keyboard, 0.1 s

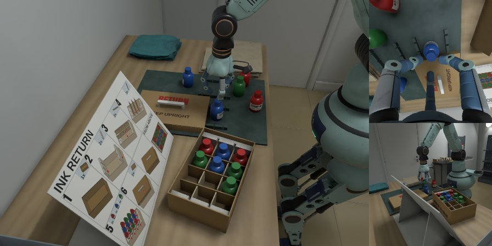R 110 606 783, 0 100 0, -81 0 -59, 37, tips 0 -26 146, 23 13 146, -23 13 147. Base. Camera 732, -1 69 72, 100 1 0

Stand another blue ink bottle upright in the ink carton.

> f5 s1 x1
